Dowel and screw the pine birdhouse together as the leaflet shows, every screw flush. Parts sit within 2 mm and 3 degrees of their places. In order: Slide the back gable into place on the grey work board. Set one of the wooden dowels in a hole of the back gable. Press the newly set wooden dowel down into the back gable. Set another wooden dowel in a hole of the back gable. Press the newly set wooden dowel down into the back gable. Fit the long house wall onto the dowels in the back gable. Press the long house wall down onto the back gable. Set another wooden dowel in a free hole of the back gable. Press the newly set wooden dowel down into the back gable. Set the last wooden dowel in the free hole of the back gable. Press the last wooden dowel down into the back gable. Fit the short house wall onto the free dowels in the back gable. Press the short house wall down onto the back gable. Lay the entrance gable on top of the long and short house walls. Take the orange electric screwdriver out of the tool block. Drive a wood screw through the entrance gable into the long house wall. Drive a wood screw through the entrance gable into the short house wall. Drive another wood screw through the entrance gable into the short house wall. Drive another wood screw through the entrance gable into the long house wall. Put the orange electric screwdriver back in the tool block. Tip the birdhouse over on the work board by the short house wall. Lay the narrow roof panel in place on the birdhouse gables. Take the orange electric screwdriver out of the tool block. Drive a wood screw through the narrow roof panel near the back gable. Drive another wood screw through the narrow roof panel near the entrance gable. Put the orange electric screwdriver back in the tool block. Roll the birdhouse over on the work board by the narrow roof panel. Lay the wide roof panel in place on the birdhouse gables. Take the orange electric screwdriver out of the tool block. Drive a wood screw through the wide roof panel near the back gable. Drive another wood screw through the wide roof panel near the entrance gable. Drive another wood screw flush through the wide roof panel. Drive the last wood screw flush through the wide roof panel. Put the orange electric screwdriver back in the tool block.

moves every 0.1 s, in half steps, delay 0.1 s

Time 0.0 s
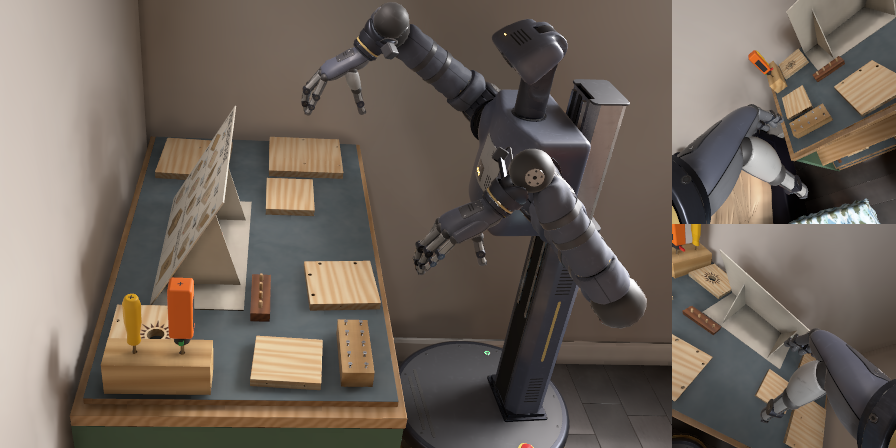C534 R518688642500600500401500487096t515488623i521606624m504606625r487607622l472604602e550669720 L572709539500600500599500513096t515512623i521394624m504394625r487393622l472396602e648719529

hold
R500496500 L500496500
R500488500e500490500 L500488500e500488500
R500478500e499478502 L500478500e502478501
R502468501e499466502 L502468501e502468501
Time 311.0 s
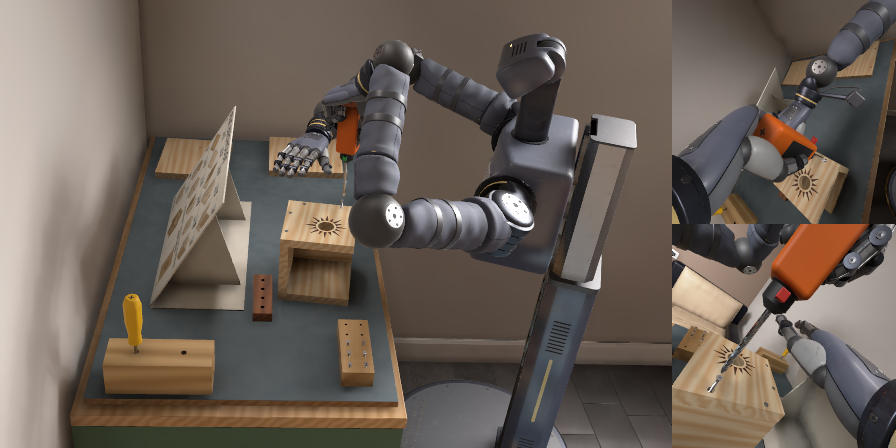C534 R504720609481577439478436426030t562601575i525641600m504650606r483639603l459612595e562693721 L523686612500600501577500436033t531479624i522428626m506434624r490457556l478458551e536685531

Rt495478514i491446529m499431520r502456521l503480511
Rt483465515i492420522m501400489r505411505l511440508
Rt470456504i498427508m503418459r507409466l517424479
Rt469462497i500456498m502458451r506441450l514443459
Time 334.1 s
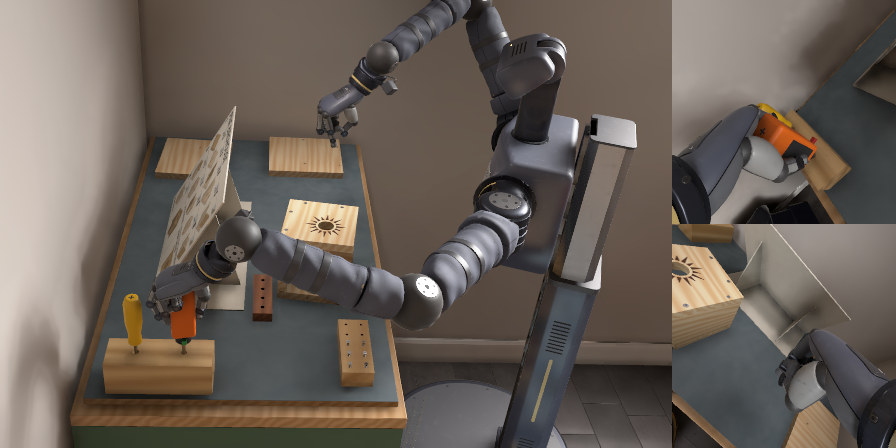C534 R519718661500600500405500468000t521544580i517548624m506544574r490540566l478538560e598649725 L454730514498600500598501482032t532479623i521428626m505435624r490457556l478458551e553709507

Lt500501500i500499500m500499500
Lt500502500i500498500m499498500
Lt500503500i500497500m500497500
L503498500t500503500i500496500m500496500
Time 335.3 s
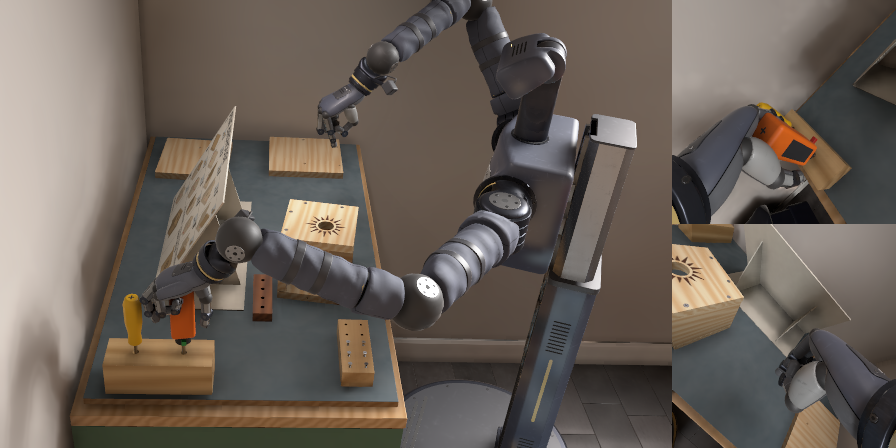C534 R519718661500600500405500468000t521544580i517548624m506544574r490540566l478538560e598649725 L455730514499600500598501482068t516495624i523412626m506412626r490459564l478460558e553709507

Lr500500502l500500501
hold
hold
L500482500l501501501
L500464500
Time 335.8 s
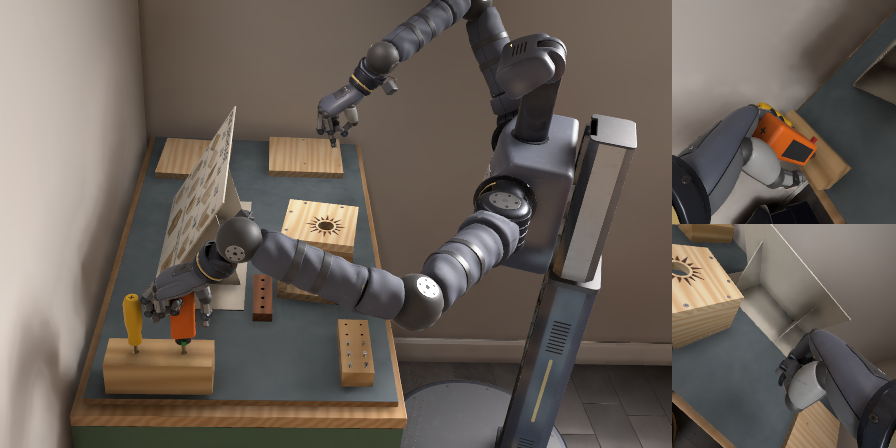C534 R519718661500600500405500468000t521544580i517548624m506544574r490540566l478538560e598649725 L455730514499600500598501482068t515495624i523412626m506412626r490459566l478460559e553709507

L500448503
L500438503
L500436500
L500438500
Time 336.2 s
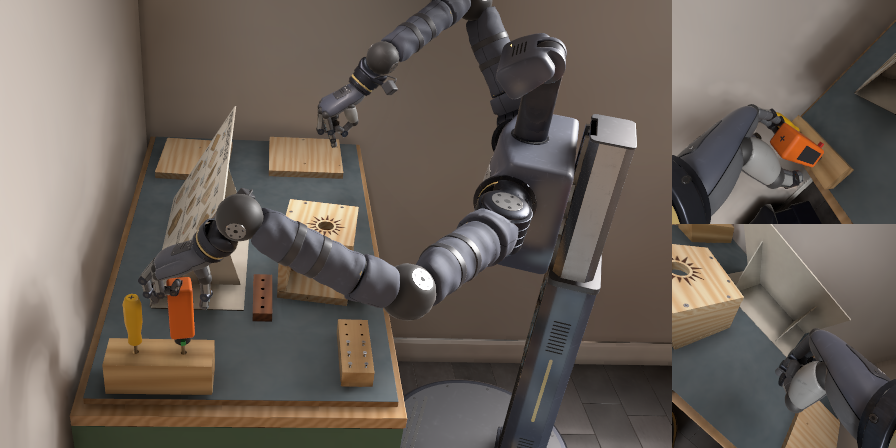C534 R519718661500600500405500468000t521544580i517548624m506544574r490540566l478538560e598649725 L454718514498600500598502482068t515495624i523412626m506412626r490459566l479461560e550706510

L500448500
L500462500
L500480500
hold
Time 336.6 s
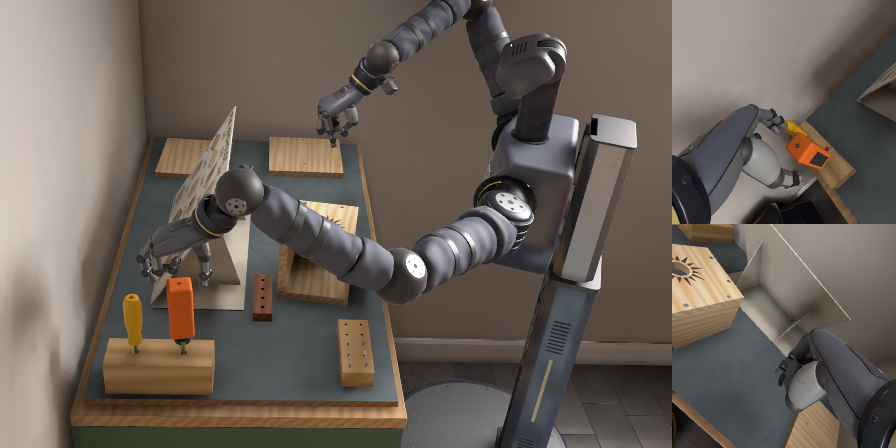C534 R519718661500600500405500468000t521544580i517548624m506544574r490540566l478538560e598649724 L454708514499600500598501482068t515495624i523412626m506412626r490459566l479461560e546701514

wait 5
L499500502
hold
hold
hold
R500496500 L500496500
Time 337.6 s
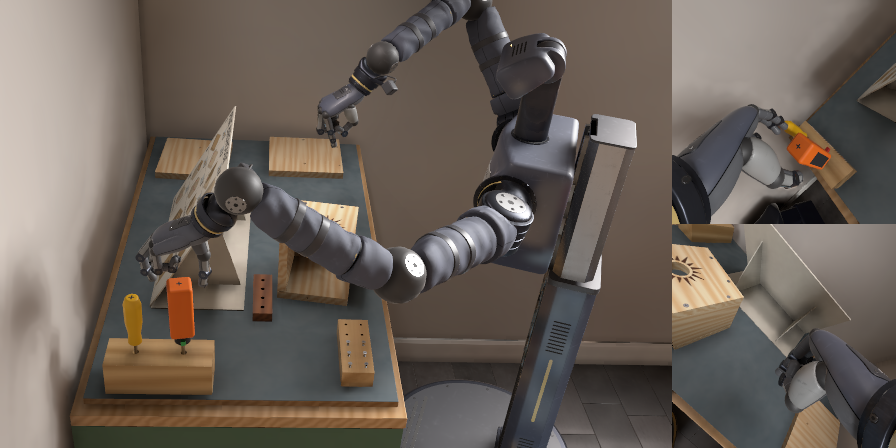C534 R519718661500600500405500468000t521544580i517548624m506544574r490540566l478538560e598649725 L454708514499600500598501482068t515495624i523412626m506412626r490459566l479461560e546700514

R500488500e500488497 L500488500e501486498
R500476500e500474497 L500476500e504472498
R502466501e498464499 L503464500e501464498
R502456501e500460500 L503456500e499458502
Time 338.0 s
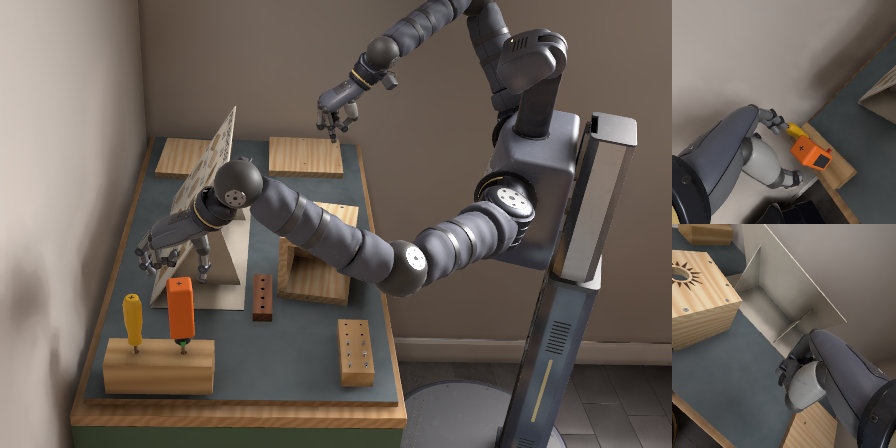C534 R519712661500600500405500468000t521544580i517548624m506544574r490540566l478538560e598644724 L454703514499600500598501482068t515495624i523412626m506412626r490459566l479461560e546695514

R502448501e502458501 L502448501e496454505
R500452500e500458500 L500452500e498456503
R500456500e500458500 L500456500e499456502
R500458500e500460500 L500458500e500458500
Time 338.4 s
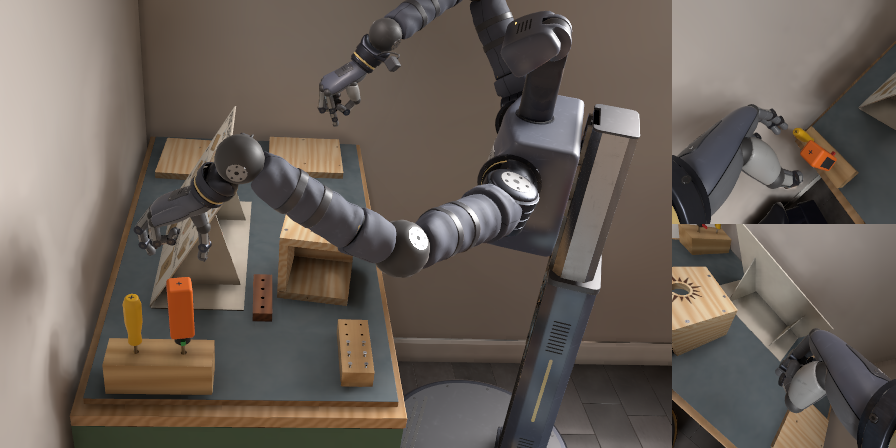C534 R519702661500600500405500468000t521544580i517548624m506544574r490540566l478538560e598634725 L454692514499600500598501482068t515495624i523412626m506412626r490459566l479461560e545685515

R500462500e498460499 L500462500e500460500
R500462500e498460499 L500462500e501460498
R500462500e498460499 L500460500e500460500
R502460501e500460500 L502458501e500460500
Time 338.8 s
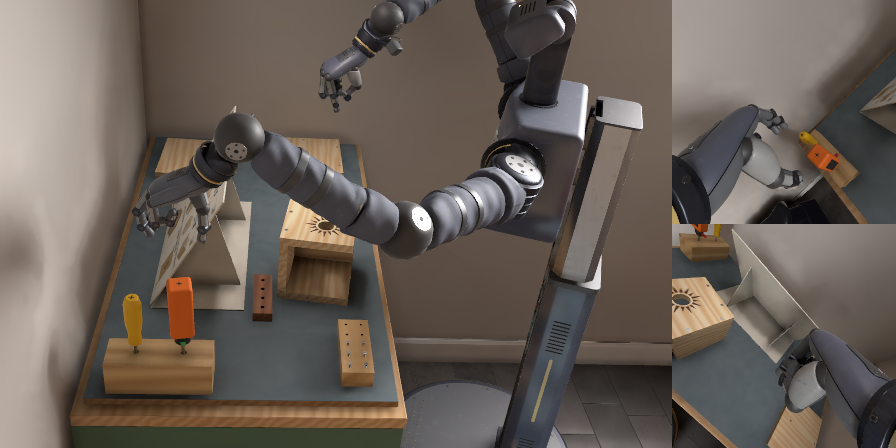C534 R519694661500600500405500468000t521544580i517548624m506544574r490540566l478538560e598628725 L454684514499600500598501482068t515495624i523412626m506412626r490459566l479461560e545678515

R502460501e500460500 L502460501e500460500
R500458500e500460500 L500458500e500460500
R500460500e498460499 L500458500e500460500
R500460500e498460499 L500460500e500460500
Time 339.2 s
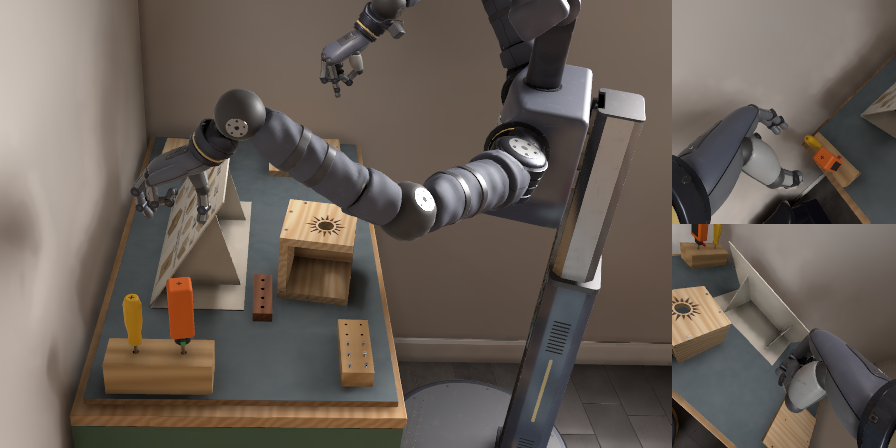C534 R519685661500600500405500468000t521544580i517548624m506544574r490540566l478538560e598619725 L454675514498600500598502482068t515495624i523412626m506412626r490459566l479461560e545669515

R500460500e500460500 L500462500e500460500
R500464500e498460499 L500464500e501462498
R502472501e497460498 L502470501e505466494
R502484501e497472498 L502482501e505478494
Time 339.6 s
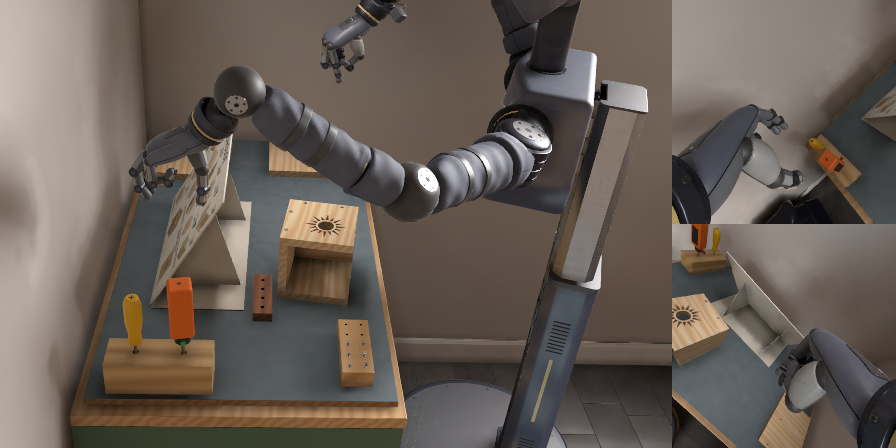C534 R519677661500600500405500468000t521544580i517548624m506544574r490540566l478538560e598610724 L454667514499600500598501482068t515495624i523412626m506412626r490459566l479461560e545660515

Re498490499
hold
hold
hold
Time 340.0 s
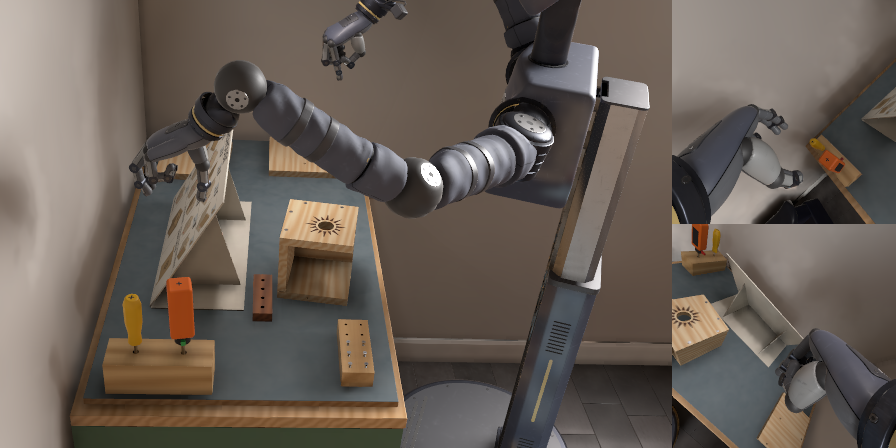C534 R519676661500600500405500468000t521544580i517548624m506544574r490540566l478538560e598606724 L454665514499600500598501482068t515495624i523412626m506412626r490459566l479461560e546658514

hold
hold
Lt500503500i500496500m500498500r500501503
L500500500t500509500i499490500m500492500r499500521l501502510
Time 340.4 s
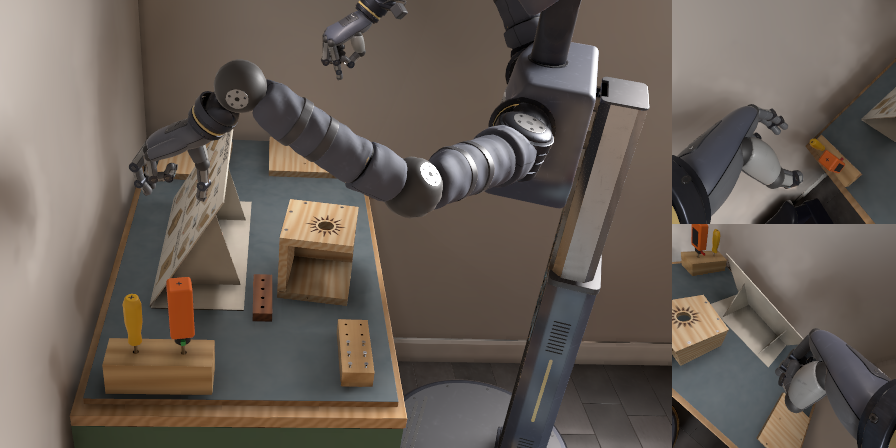C534 R520675661500600500405500468000t521544580i517548624m506544574r490540566l478538560e598606724 L454665514498600500598501482068t515495624i523412626m506412626r490459566l479461560e546658514

Lt500514499i498485499m499486500r497480547l500495533
Lt500514498i498487498m498485499r495453552l496466548
Lm498489499r498439535l492436533
Lr500451510l493440511
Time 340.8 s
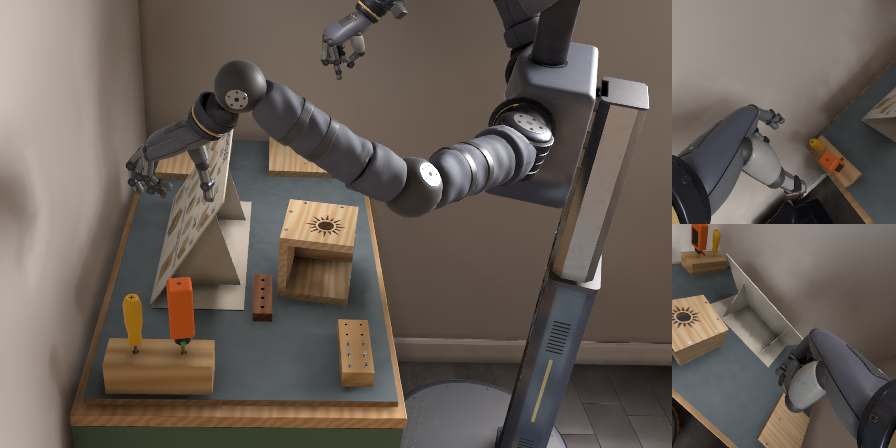C534 R519675661500600500405500468000t521544580i517548624m506544574r490540566l478538560e598606724 L454665514499600500598501482096t515510623i521395624m504396625r486420623l476432609e546658514

Lt500502500m500498500r502477499l496465494
Lr501489498l499489495
Ll500496498
hold
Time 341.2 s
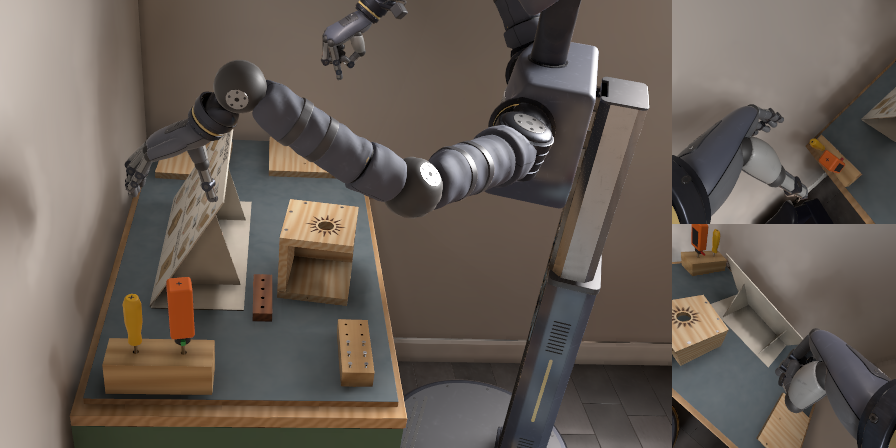C534 R519675661500600500405500468000t521544580i517548624m506544574r490540566l478538560e598606724 L454665514499600500598501482096t515513623i521395624m504394625r488395622l472399604e546658514

L503502502t500495501i500510501m500506500r500505500l500506503
L511518515506500499500t500488501i500517501m500513500r500512500l500509504
L520538527511500498500t500488501m500513500l500509504
L531556539517498497500t500487500i500513500m500513500r500511500l500508503
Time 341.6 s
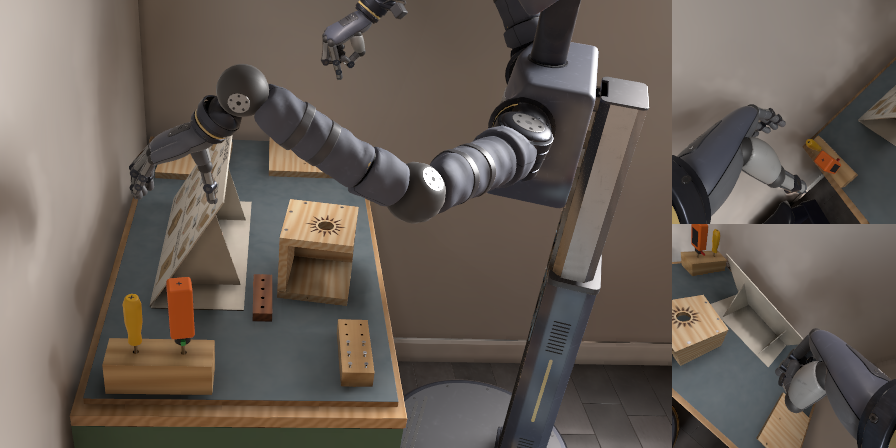C534 R519675661500600500405500468000t521544580i517548624m506544574r490540566l478538560e598606724 L456668517499600503598501482084t515505624i521407625m504402625r488402622l472404607e547659513

L540570551520498497500t500487500i500514500m500512500r500511500l500511502
L544578559522498496500t500487500i500507500m500512500r500511500l501511502
L546582563525498496500t500488500i500506500m500512500r500511500
L546582563525498496500t500497500m500501500r500510500l500506500
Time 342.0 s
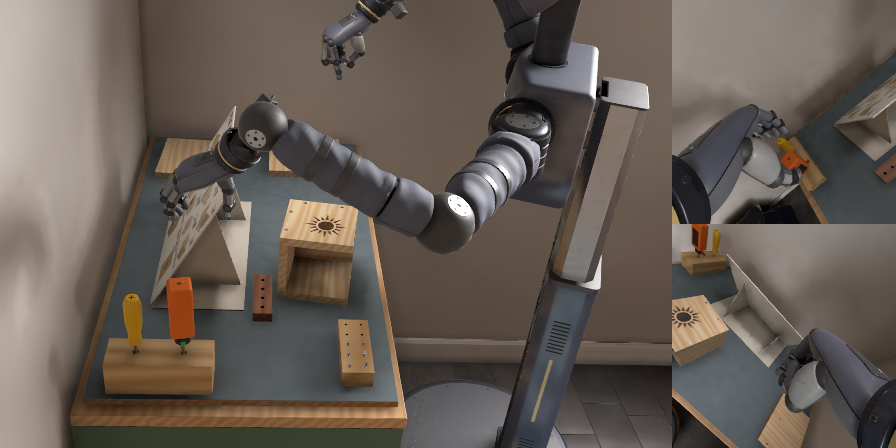C534 R519675661500600500405500468000t521544580i517548624m506544574r490540566l478538560e598606724 L465684529501598517599502484055t515489624i521420625m504417625r488415622l472416609e559667504

L546582563525496496500t501487499i499510500m500502500l500504500
L546584563525496496500t500501500i500501500
L544586562525498496500t500488498i500506499m500506499
L544584562524498498500t499502500i500497500m500503500
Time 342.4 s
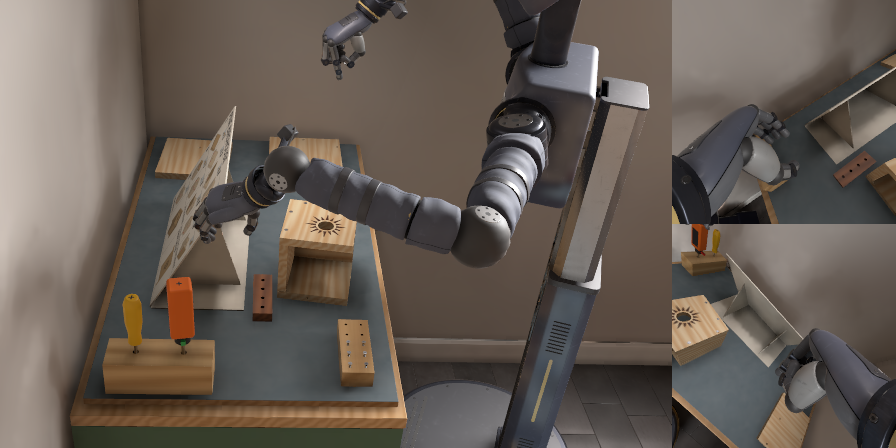C534 R519675661500600500405500468000t521544580i517548624m506544574r490540566l478538560e598606724 L475703544504594535599501487043t516482624i521426625m504420625r488423622l473421609e571668498

L544584562524498498500
L546584563525498496500t500505501
L547584561525496496500
L545584560522496496500
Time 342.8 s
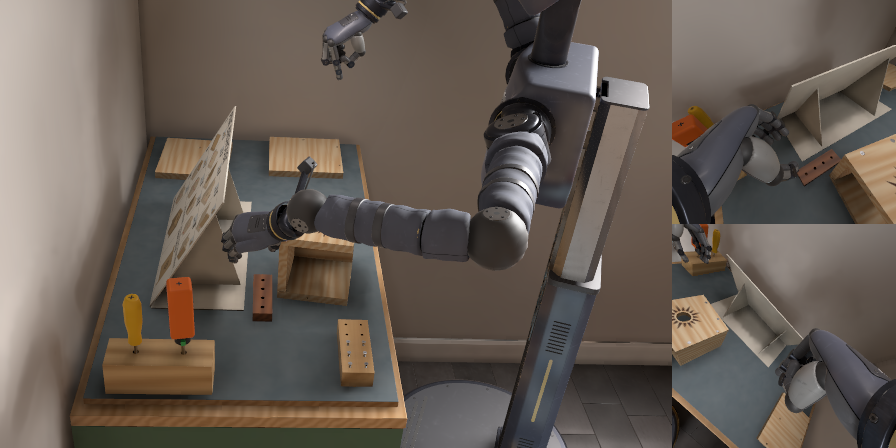C534 R519675661500600500405500468000t521544580i517548624m506544574r490540566l478538560e598606724 L485721558505585552599501489044t515482624i521424625m504423625r488423622l473421609e577667496

L543582560522498496500
L537576559520498497500
L527566552514498498500
L517550542507500500500
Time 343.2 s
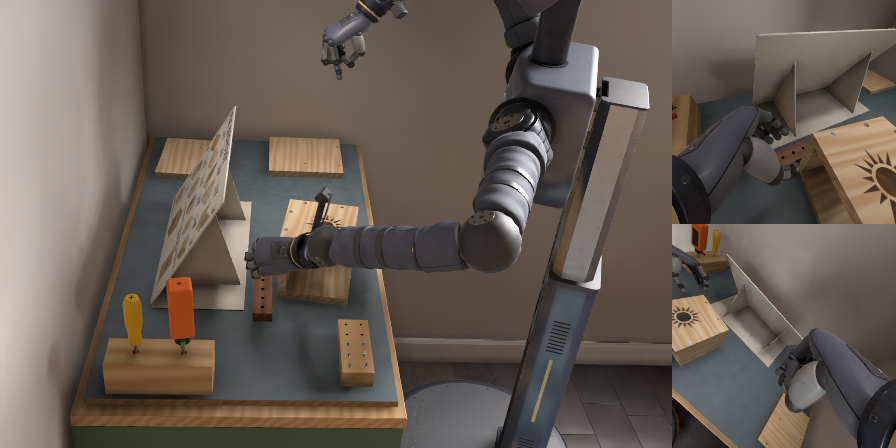C534 R519675661500600500405500468000t521544580i517548624m506544574r490540566l478538560e598606724 L494739571506576565600500491044t515483624i521424625m504423625r488423622l473421609e575669496

L508536530503500500500
L503518517
hold
hold
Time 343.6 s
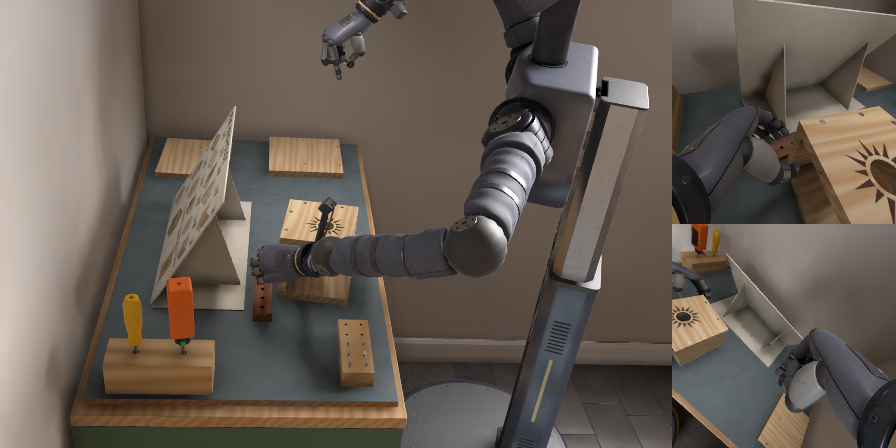C534 R519675661500600500405500468000t521544580i517548624m506544574r490540566l478538560e598606724 L495745577506574567600500491044t515483624i521424625m504423625r488423622l473421609e571672498

hold
hold
L499512512
L501526523
L501530526
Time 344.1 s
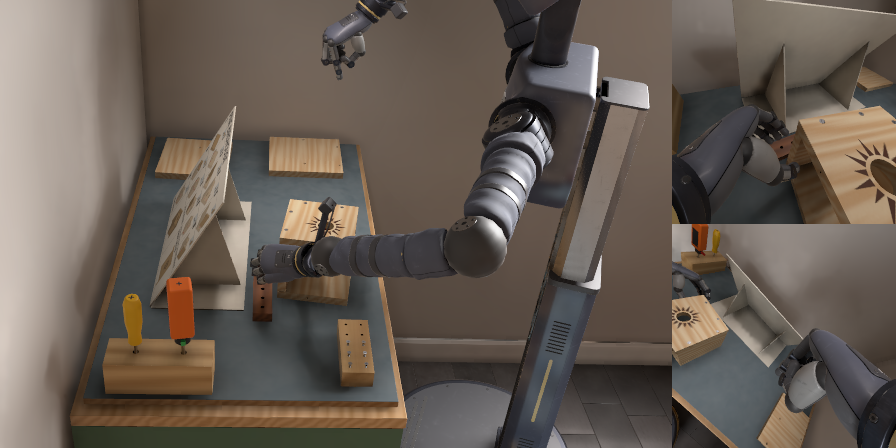C534 R520675661500600500405500468000t521544580i517548624m506544574r490540566l478538560e598606724 L495746578506574567600500491044t515483624i521424625m504423625r488423622l473421609e570673498

L501528526
L502526524
L502524521e487520508
L502514511
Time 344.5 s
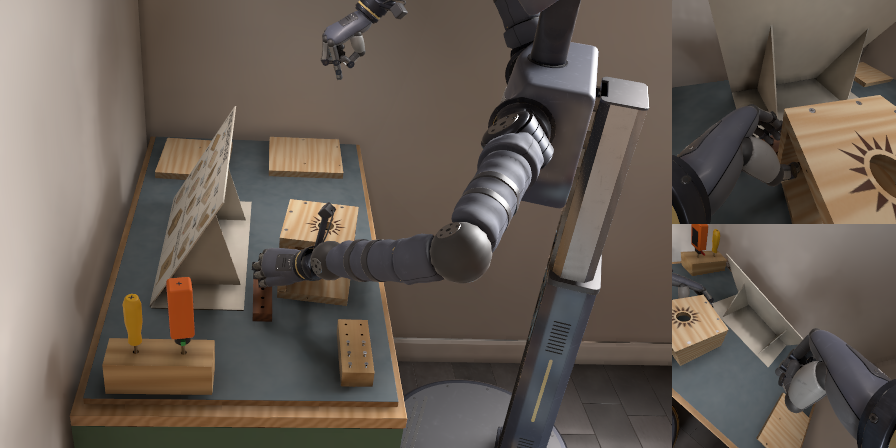C534 R519675661500600500405500468000t521544580i517548624m506544574r490540566l478538560e598606724 L496753584506574567600500491044t515483624i521424625m504423625r488423622l473421609e566678500

hold
L500500500
hold
Lt500495500i500504500m500504500r500505500l500504500
Lm500505500r500506500l500505500
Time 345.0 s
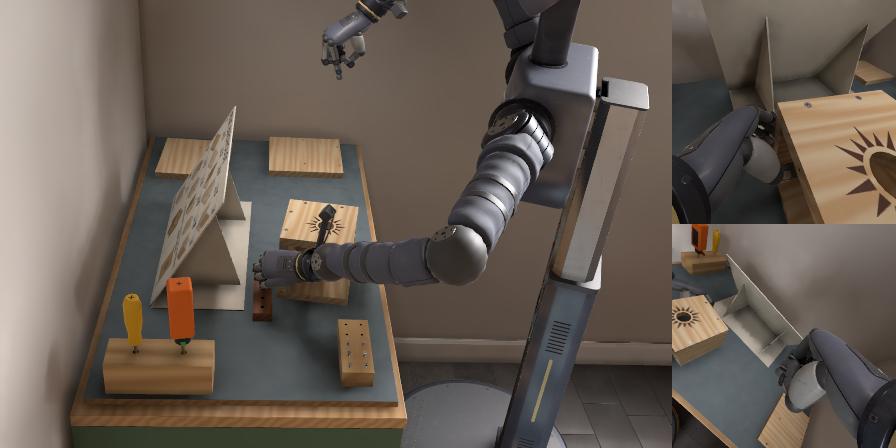C534 R519675661500600500405500468000t521544580i517548624m506544574r490540566l478538560e598606724 L496754585506574567600500491044t515483624i521424625m504423625r488423622l473421609e565679501

Lt500495500i500504500l500505500
Lt500496500i500504500m500505500r500506500l500505500
Lt500496500i500504500m500505500r500506500l500505500
Lt500496500i500504500r500506500l500505500
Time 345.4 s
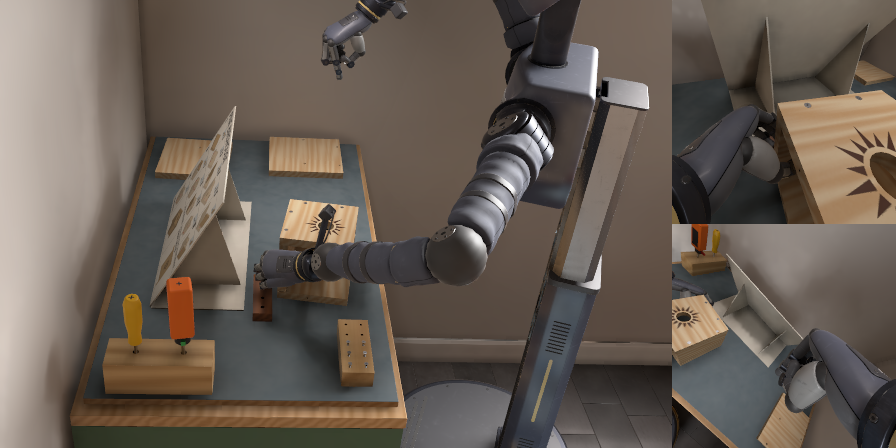C534 R519675661500600500405500468000t521544580i517548624m506544574r490540566l478538560e598606724 L496754585506574567600500491034t515478624i521428625m504428625r488429622l472426609e565679501

Lt500496500i500504500m500505500r500506500l500505500
Lt500496500i500504500m500504500r500506500l500505500
Lt500496500i500504500m500505500r500506500l500505500
Lt500496500i500504500m500505500r500506500l500505500
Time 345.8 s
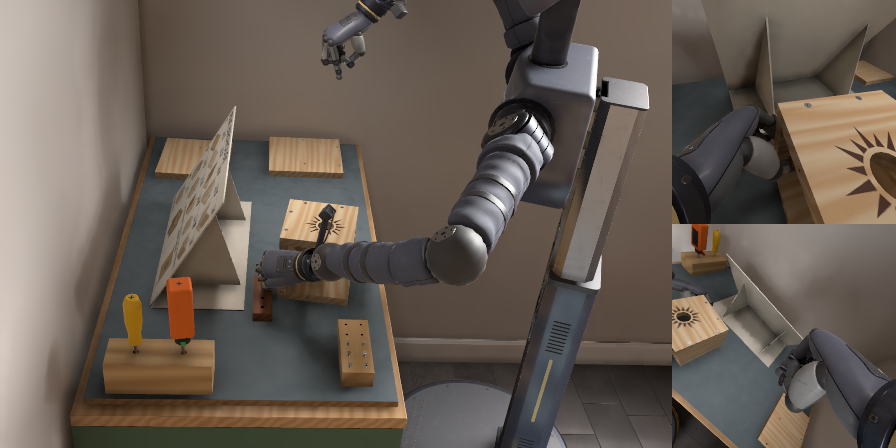C534 R519675661500600500405500468000t521544580i517548624m506544574r490540566l478538560e598606724 L496754585506574567600500491024t515473624i521433625m504434625r488437622l472433609e565679501

Lt500496500i500504500m500505500r500501499l500505500
Lt500496500i500504500m500505500l500505500
Lt500495500i500504500m499500500l500505500
Lt499500500i500505500l500505500
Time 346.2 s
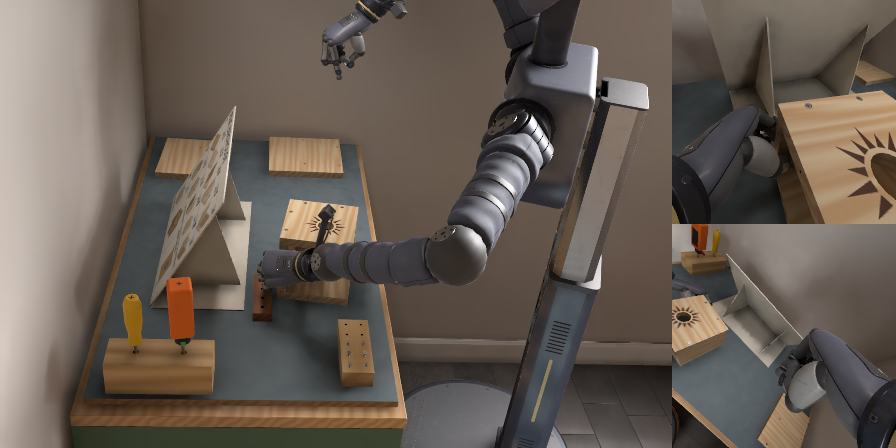C534 R519675661500600500405500468000t521544580i517548624m506544574r490540566l478538560e598606724 L496754585506574567600500491016t516470625i521438625m504439626r488439622l472439609e565679501

Lt500495498i500502499m500503499l500502500
Lt501487496i500506498m501506498r500501500
Lt502479493i500510496m501508497r500502499
Lt502479493r500503499
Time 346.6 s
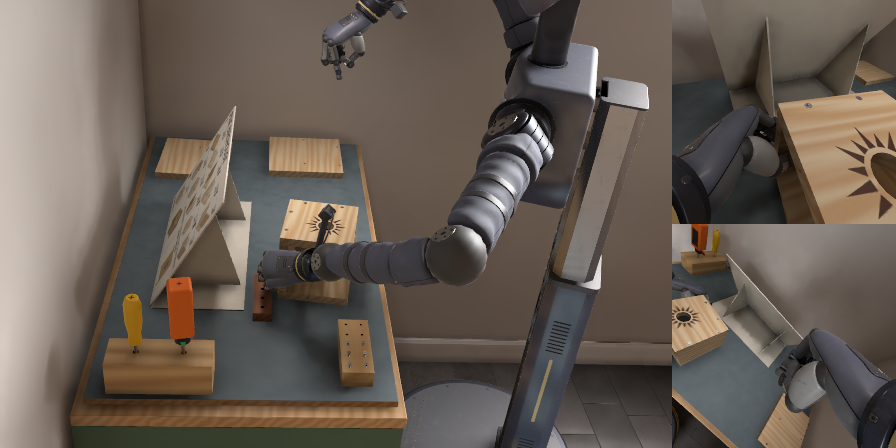C534 R519675661500600500405500468000t521544580i517548624m506544574r490540566l478538560e598606724 L496754585506574567600500491014t515468624i521439625m504439626r488439622l472443609e565679501

Li499511496m500508497
hold
hold
L510500480500492500500
L517496463499486502500
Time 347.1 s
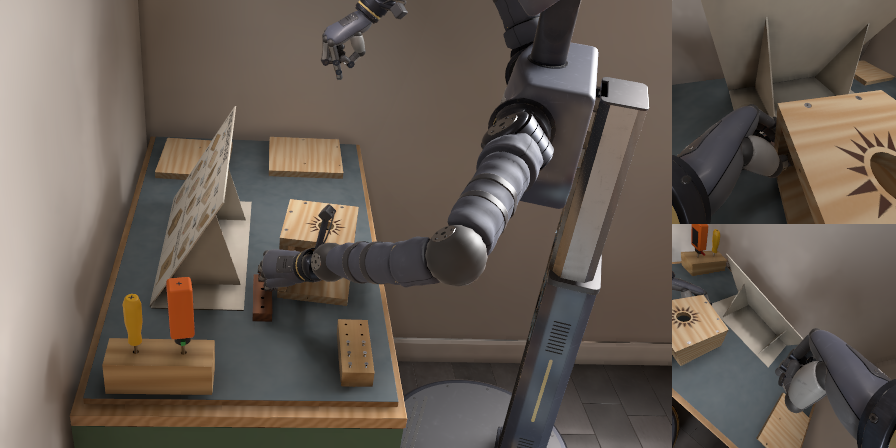C534 R519675661500600500405500468000t521544580i517548624m506544574r490540566l478538560e598606724 L496754585506574567600500491013t515467624i520439625m504439626r487440621l472443609e565679501

L518482468490488500500
L513464492480490500500
L505448524470494501500
L500442547463498500500
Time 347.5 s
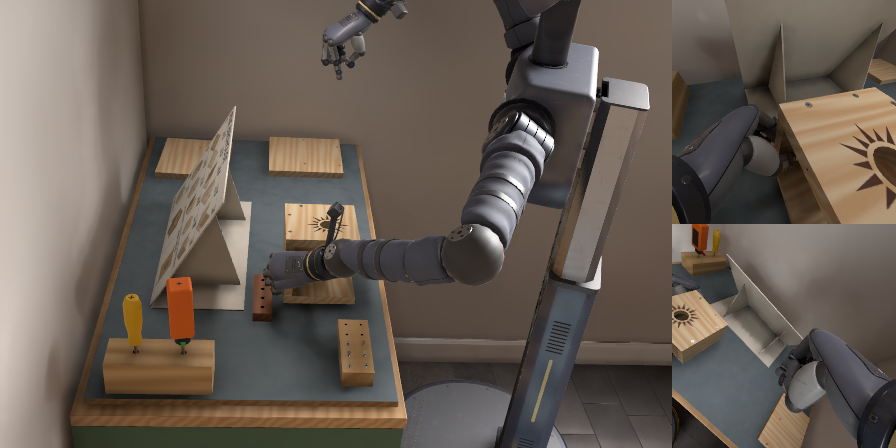C534 R520675661500600500405500468000t521544580i517548624m506544574r490540566l478538560e598606724 L499751580500579561600500500012t516468624i520439625m504440625r488441621l472443609e571676498

L503442561460502498500
L504450567460502498500t501479492
L503460571460502498500
L500468574460500498500e404562578
